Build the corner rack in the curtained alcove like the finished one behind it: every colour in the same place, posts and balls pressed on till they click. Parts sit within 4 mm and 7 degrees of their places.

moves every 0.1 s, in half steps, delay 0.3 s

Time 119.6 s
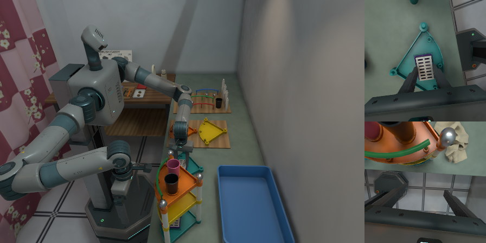C536 R444700381500600500487500401128e361646370 L490755487500600501402500522048e491686572

hold
L499498502
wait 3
L499498502500500500513
hold
hold
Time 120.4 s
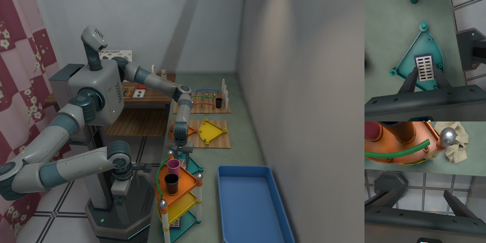C536 R444700381500600500487500401128e361646370 L490755486500600501402500522048e491686571

hold
L498488506
L499466512
L505448533501502498496
L513444568500506500500
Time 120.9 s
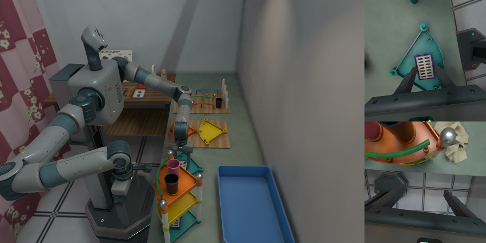C536 R444700381500600500487500401128e361646370 L490755486500600501402500522061e491686571

L522454602500516500489
L527468627500528500500
L532478639500538500491
L533488643500544500500
L532492647501544502492
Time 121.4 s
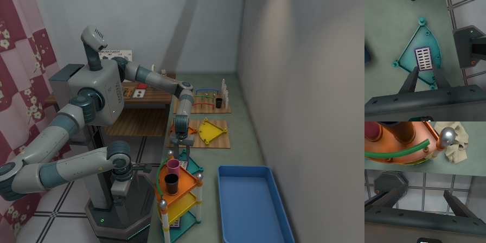C536 R444700381500600500487500401128e361646370 L492748494501600501403500524047e494682579

L532494647502542501500
L533496649502538501500e488472640
L533496649500536500500
L533496649500534500500
L533496649499532502500
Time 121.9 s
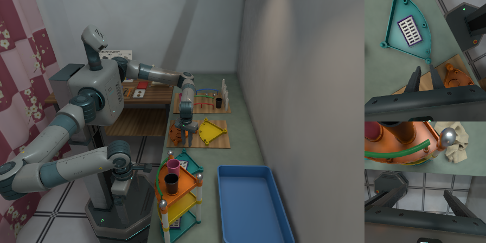C536 R444700381500600500487500401128e360646370 L499745522501600500413501550030e496678607

L533496649500530500500
L535496650502530501500
L533496649502530501500
L533496649500534500500
L533498651500536500500
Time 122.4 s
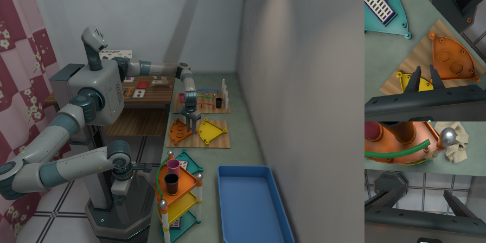C536 R444700382500600500487500401128e360646370 L505745551501600500427501569030e490673635

L535498652500540500500e435470602
L535498650500542500500e436468592
L535496650500542500500
L533498649500542500500
L533498649500540500500
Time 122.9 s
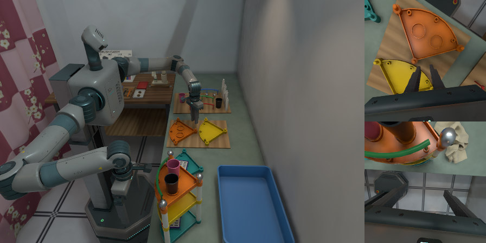C536 R444700382500600500487500401128e360646370 L512744580501600500445501584030e478669658

L533498649500540500500
L533496649502540501500
L533496649502540499500
L533496649501538498500
L532498641501536498500e459486534
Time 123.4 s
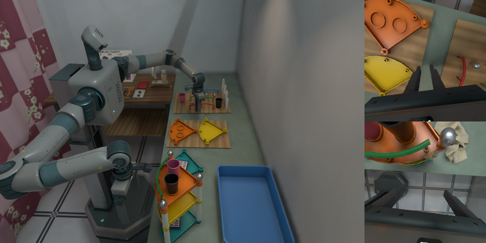C536 R444700382500600500487500401128e360646370 L519744609500600499470501596030e464663674

L527498621500530500500e472484523
L521496592500524500500
L511496555
L505496526
hold
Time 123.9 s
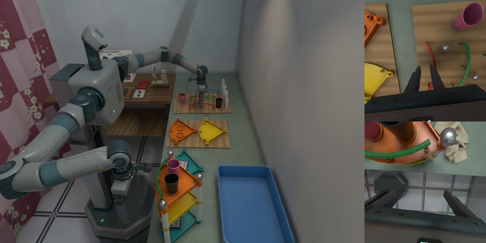C536 R444700382500600500487500401128e360646370 L526744638500600499495501600030e455661682

hold
hold
hold
hold
hold
L499500498
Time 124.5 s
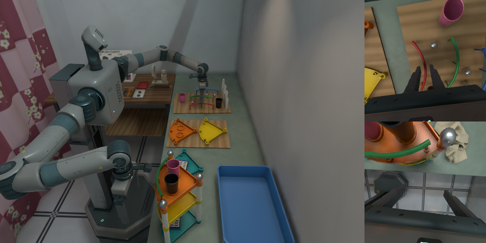C536 R444700382500600500487500401128e361646370 L528744645500600499501501600030e453659683

hold
hold
L498498499
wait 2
L498512499
L498528499
L498540499
L498540501
L498528501
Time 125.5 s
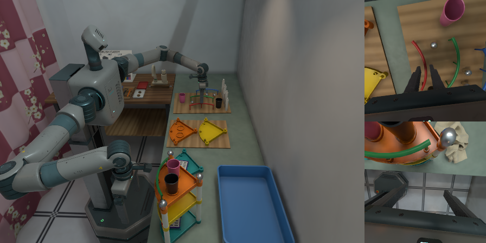C536 R444700382500600500487500401128e361646370 L528744644500600499501501600030e453660683

hold
hold
hold
L498498501501498498477
hold
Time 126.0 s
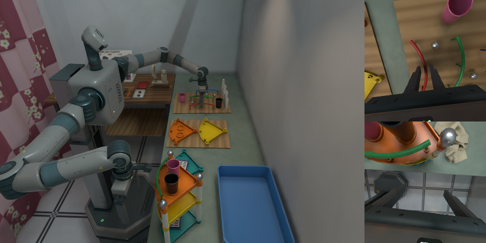C536 R444700382500600500487500401128e361646370 L527751644500600499501501600030e454662682

hold
L500500500500500500500
hold
L500500500500500500497
hold
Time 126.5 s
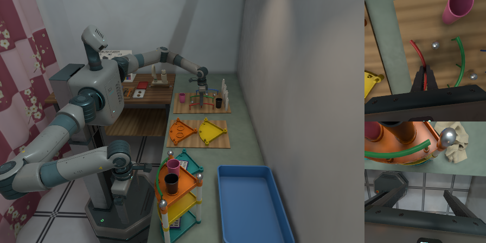C536 R444700382500600500487500401128e361646370 L527751644500600500501500600009e454662683

hold
L498472501
L495444494
L487424465
L475426428500498500500
L465444398500484500500
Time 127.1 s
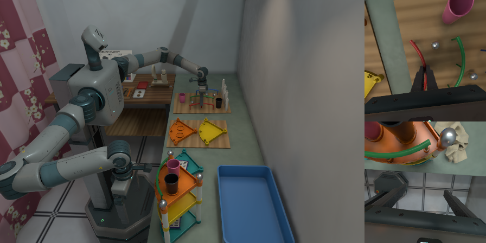C536 R444700382500600500487500401128e361646370 L527750644500600500501500600009e454662682

L460462382500470500500
L457476371500458500500e540498470
L452484365499456502500
L451490361499456502500
L450492358499460502500
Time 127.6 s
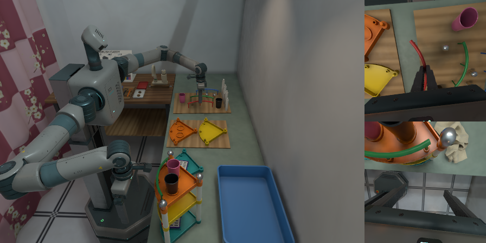C536 R444700382500600500487500401128e361646370 L523738631501600500494500600009e455659682

L450494358500462500500
L450496356498462499500
L450496358498462499500e571512421
L450496358498464501500
L450496358499464502500
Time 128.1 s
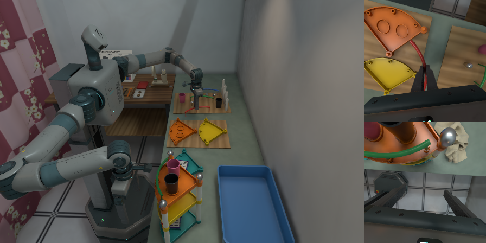C536 R444700382500600500487500401128e361646370 L515736604500600500466500594009e466661673

L450494358499464502500
L452496359500464500500
L452494359498464499500
L450496358498464499500
L450494358498464499500
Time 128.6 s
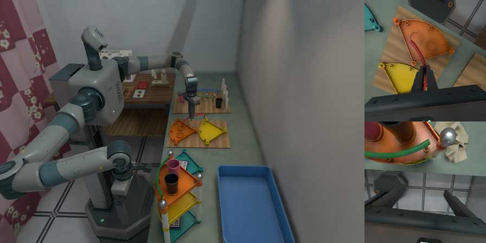C536 R444700382500600500487500401128e360646370 L505736575500600500444500583009e480664656

L449496360500464500500
L449496360500464500500e544514357
L450496358498464501500
L450496358498462499500
L452496359498462499500
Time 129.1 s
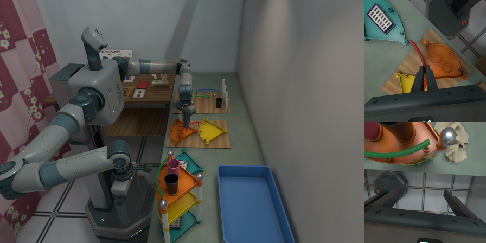C536 R444700381500600500487500401128e360646370 L496735547500600500425500567009e492668632

L449498360498460499500
L451500361498456499500
L452504365500454500500
L453510368500462500500
L457520377498472499500
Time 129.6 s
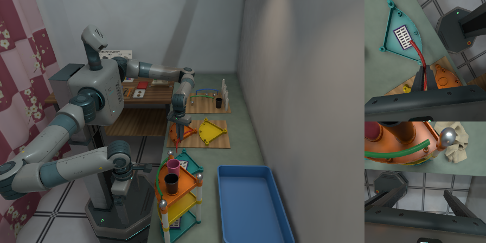C536 R444700381500600500487500401128e360646370 L487735518500600500411500546009e498671602

L465536406498484499500
L476548439
L488540471
hold
hold
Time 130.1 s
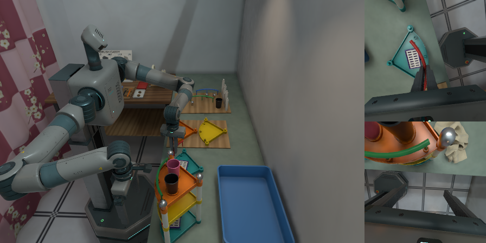C536 R444700381500600500487500401128e361646370 L479738493500600501403500523009e495676576

hold
hold
hold
hold
L499498504
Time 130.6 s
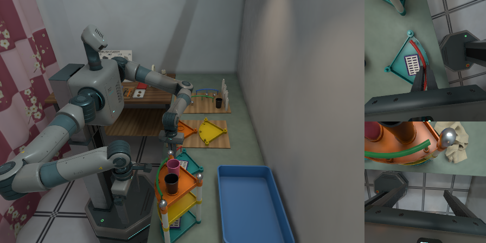C536 R444700382500600500487500401128e361646370 L477743489500600500402500522009e494679572

hold
L499496504
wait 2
L499512502
L499526502
L499534502
L498530501500500500500
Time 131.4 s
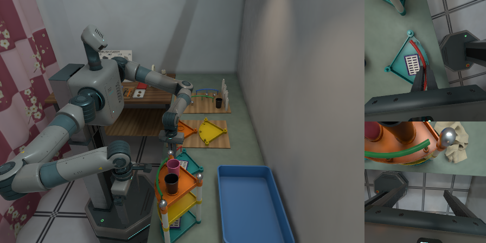C536 R444700381500600500487500401128e361646370 L477743489500600500402500522009e494679573

L498524501
L497522503
L499520504
L499520504
hold
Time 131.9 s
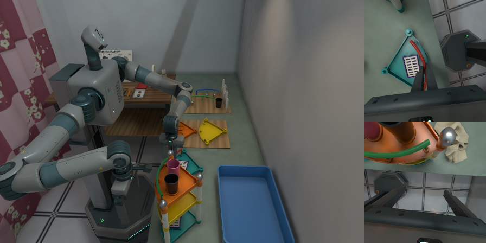C536 R444700381500600500487500401128e361646370 L477748489500600500402500522009e493682573

hold
hold
hold
L498500501500500500513
hold
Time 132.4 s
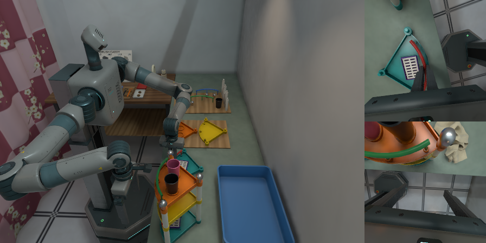C536 R444700381500600500487500401128e361646370 L477752489500600500402500522009e492684573

hold
hold
L499492502
L499470502e507478496
L502440507
L515414527
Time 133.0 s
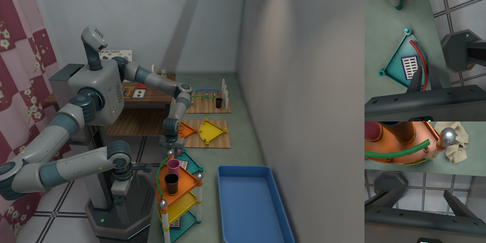C536 R444700381500600500487500401128e361646370 L477752489500600500402500522022e492684573

L529402552500498500503
L543412575498488499500
L553430589496476499504
L561450599494464498500
L567464607494456498504
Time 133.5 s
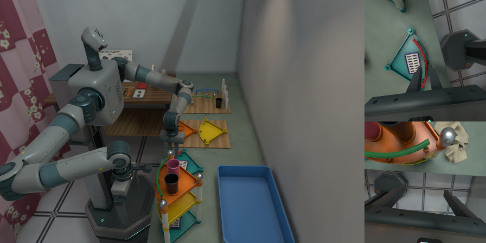C536 R444700381500600500487500401128e361646370 L479741492500600500402500522025e495677576

L571472614492454500500
L575478620492454500503
L578482625492456498500
L579486627492458498500
L577488627494458498500e475490628
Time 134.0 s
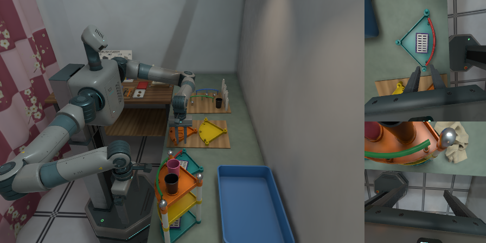C536 R444700382500600500487500401128e361646370 L491731511501600496400501499033e498672598

L579488627494460498500e470486625
L579488627494462498500
L579488627494464498503
L579488629494464498500
L579488627494466498500
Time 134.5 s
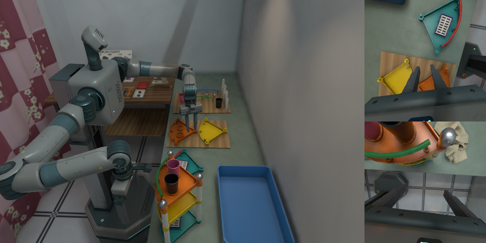C536 R444700382500600500487500401128e360646370 L507728535504600492405501470036e494671625

L579488627494466498500
L579488627495468496500
L579488629495464496500
L581486630495460494500
L581488630496456493500e461482562
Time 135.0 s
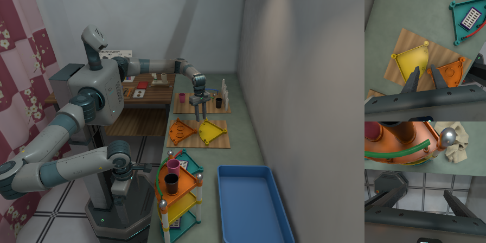C536 R444700382500600500487500401128e360646370 L523726560507599489415500448039e485669646

L581488630496454491500
L581488630496452491500
L583486630496452491500
L583486630496452491500
L581488630498454491500
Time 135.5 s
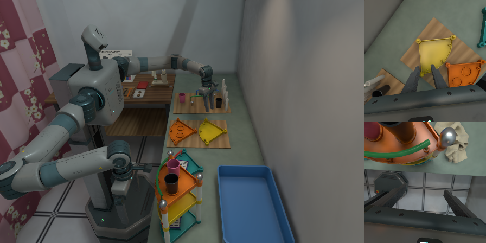C536 R444700382500600500487500401128e360646370 L539724585513598488432500427039e477666659

L580488632498454491500
L581488630498456493500
L581488630496456493500e499490504
L580486632496458493500e504484499
L580486632498458491500
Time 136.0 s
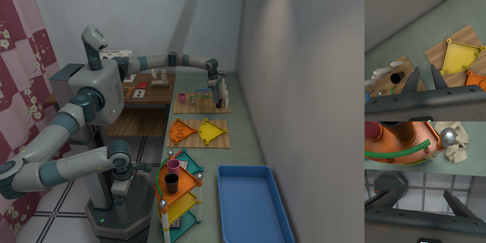C536 R444700382500600500487500401128e360646370 L555722610522597491458501409039e472665666

L577486627498460491500
L566488609500464492500
L553490589500472494500
L534492556499482496500
hold
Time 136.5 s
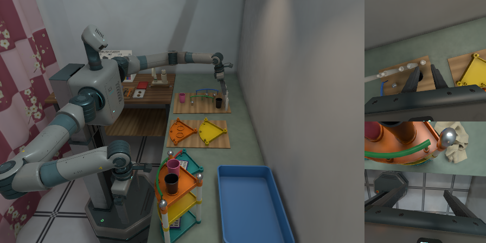C536 R444700382500600500487500401128e360646370 L571720636527596496486500401039e472662666

hold
L499498504
hold
hold
hold
